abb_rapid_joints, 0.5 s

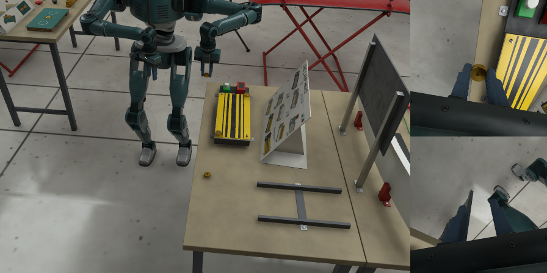R joints 84 1 -89 87 -96 90 120, 401 81 112, 0 1 -100, -56 -83 0, 36. L joints 106 70 -101 106 -84 91 37, 429 356 183, 1 -1 -100, -4 100 -1, 24. Torso joints 426. Base. Camera 1885 632 1092, -74 -14 -66, -21 98 3
T_ROB_R: MoveAbsJ [84.1,1.5,-89.1,87.2,-95.8,90.1,119.8], vmax, fine, tool0;
T_ROB_R: g_MoveTo 36.1;
T_ROB_L: MoveAbsJ [105.6,70.1,-101.5,105.6,-83.9,90.9,37.3], vmax, fine, tool0;
T_ROB_L: g_MoveTo 24.2;
Set_torso [426.2];
Set_base [0.0,0.0,0.0];

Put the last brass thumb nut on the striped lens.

T_ROB_R: MoveAbsJ [84.1,1.5,-89.1,87.3,-95.8,90.1,119.9], vmax, fine, tool0;
T_ROB_L: MoveAbsJ [105.6,70.1,-101.5,105.6,-83.9,91.0,37.3], vmax, fine, tool0;
T_ROB_L: g_MoveTo 0.1;
Set_base [114.2,-59.2,18.7];
